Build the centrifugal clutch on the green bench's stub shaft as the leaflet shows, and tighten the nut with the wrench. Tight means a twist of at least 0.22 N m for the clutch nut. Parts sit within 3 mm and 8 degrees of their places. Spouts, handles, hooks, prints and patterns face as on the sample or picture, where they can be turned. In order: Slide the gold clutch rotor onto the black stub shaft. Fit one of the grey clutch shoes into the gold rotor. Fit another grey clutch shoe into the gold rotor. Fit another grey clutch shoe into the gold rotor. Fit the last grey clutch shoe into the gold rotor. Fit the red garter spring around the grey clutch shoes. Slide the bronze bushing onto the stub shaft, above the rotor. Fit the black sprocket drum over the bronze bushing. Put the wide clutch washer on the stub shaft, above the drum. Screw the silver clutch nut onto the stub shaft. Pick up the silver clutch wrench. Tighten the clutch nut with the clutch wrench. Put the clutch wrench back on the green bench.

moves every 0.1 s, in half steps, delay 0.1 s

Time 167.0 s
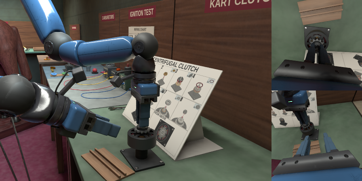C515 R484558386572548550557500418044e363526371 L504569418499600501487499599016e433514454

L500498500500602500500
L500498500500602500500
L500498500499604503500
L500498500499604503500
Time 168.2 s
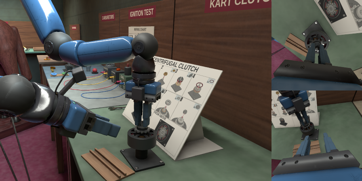C515 R484558386572548550557500418044e363526371 L503569418499600501580501440016e433514454

L501498502500596500500
L500498500500560500500
hold
hold
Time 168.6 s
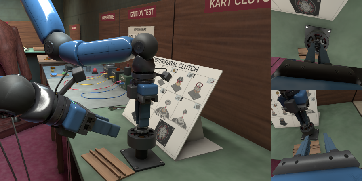C515 R484558386572548550557500418044e363526371 L503569418499600501536501407016e433514454

hold
L500498500500500500514
hold
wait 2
L500500500
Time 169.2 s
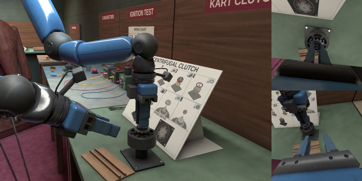C515 R484558386572548550557500418044e363526371 L504569418500600501536501407029e433514454

hold
L499492503
L498478504500498500500
L497468517500488500500
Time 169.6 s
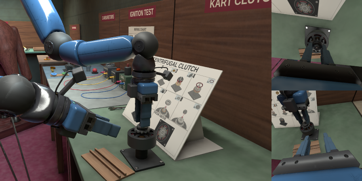C515 R484558386572548550557500418044e363526371 L504567419500600501537501407030e433514454

L491464540500472500500
L487472567500454500500
L483486589500440500500
L481496600500432500500
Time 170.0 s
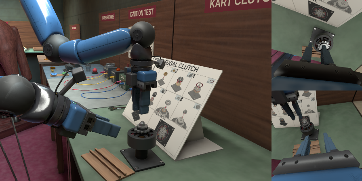C515 R484558386572548550557500418044e363526371 L501561432500600500565501424030e428518461

L480502603501430502500
L480504603501430502500
L479506601500430500500
L479508601500432500500
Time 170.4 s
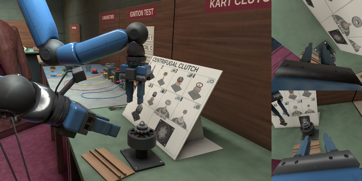C515 R484558386572548550557500418044e363526371 L497562455499600500595500468030e421522470

L479510601503432501500
L481510600503430501500
L482512602500430500500
L482514602500432500500
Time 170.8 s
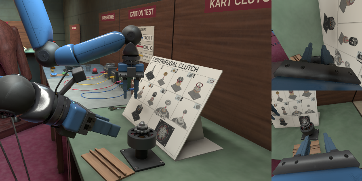C515 R484558386572548550557500418044e363526371 L492564477499600499598501521030e415524475

L482516602503432501500
L481518600503430501500
L480520598502430499500
L480522598502430499500
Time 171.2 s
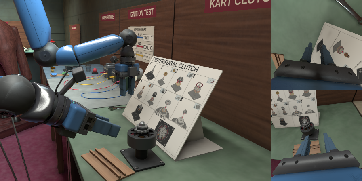C515 R484558386572548550557500418044e363526371 L488568499500600499574500568030e412524480

L481526600501432502500
L482530599501432502500
L482536594502430499500
L484544588502430499500
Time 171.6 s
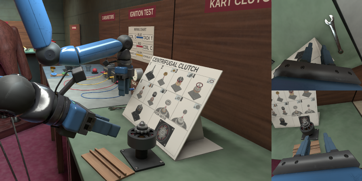C515 R484558386572548550557500418044e363526371 L484575521500600499529501596030e413523485

L486554582503432501500
L489558566503438501500
L493554543502450499500
L496538522500468500500
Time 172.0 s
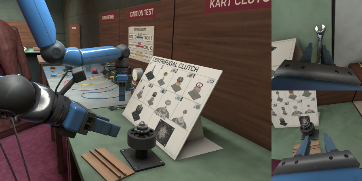C515 R484558386572548550557500418044e363526371 L481588535500600500483500598030e415522491

L498516508
L500502500502498499500
hold
hold
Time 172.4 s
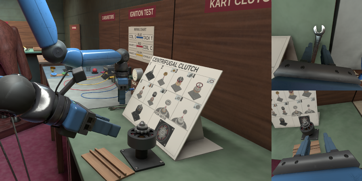C515 R484558386572548550557500418044e363526371 L481590536500600500477500597030e415522491

hold
L499512503500500500497
L499524503
L498526501
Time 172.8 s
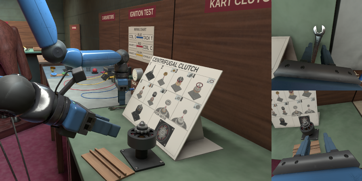C515 R484558386572548550557500418044e363526371 L481592537500600500477500597030e416522491

L500524500
L500520500
L500514500
L500508500
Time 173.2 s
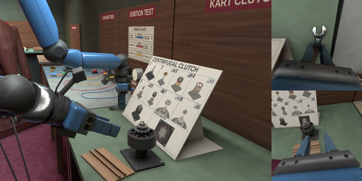C515 R484558386572548550557500418044e363526371 L481597537500600500477500597027e417521492

hold
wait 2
L499500498500500500479
hold
hold
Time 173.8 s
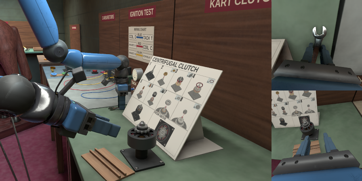C515 R484558386572548550557500418044e363526371 L481597537500600500477500597025e417521492

hold
hold
hold
L498490501
L498476501500498500500
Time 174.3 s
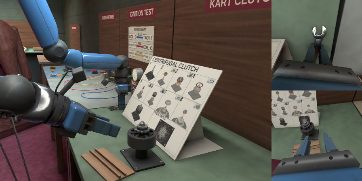C515 R484558386572548550557500418044e363526371 L481597537500600500477500597018e416522492

L496454498500494500500
L487430492500490500500
L472420483500482500500
L452420472498476501500
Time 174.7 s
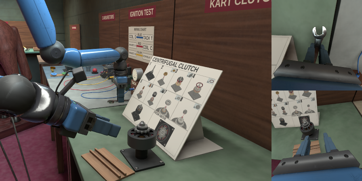C515 R484558386572548550557500418044e363526371 L478583535500600500469500595018e412523489

L440428458498472501500
L439440445500468500500
L449452428501466502500
L463462414499466503500
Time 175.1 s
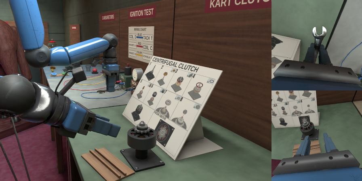C515 R484558386572548550557500418044e363526371 L465570523500600501447499585018e400526480

L485470406498468501500
L508478401500472500500
L524484399500476500500
L537486400497478499500
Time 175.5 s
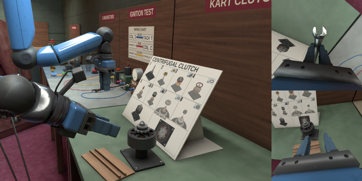C515 R484558386572548549557500418044e363526371 L466564502499600501430499572018e393526475

L546490404497480499500
L553492406499482498500
L557494409499482498500
L559496409500484500500
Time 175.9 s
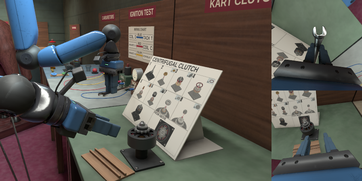C515 R484558386572548549557500418044e363526371 L476563482500600501421499561018e400526475

L559496409500486500500
L562496410499486498500
L566496412497486499500
L564498413497486499500
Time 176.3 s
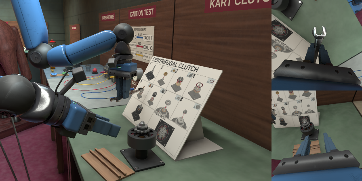C515 R484558386572548549557500418044e363526371 L490562462499600500415499552018e414524472

L564500413499486498500
L567500414500488500500
L562506420500488500500
L552516431499490498500
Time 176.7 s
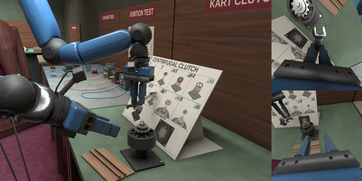C515 R484558386572548549557500418044e363526371 L504563444498600500410498543018e429518465

L537524451499494498500
L521528474499496498500
L509522492
L503510501
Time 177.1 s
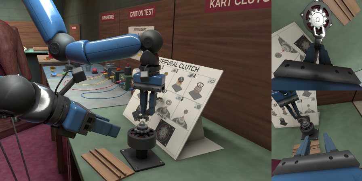C515 R484558386572548550557500418044e363526371 L509568437499600500408499540018e433515462

hold
hold
L500500500
L501500497500502500500
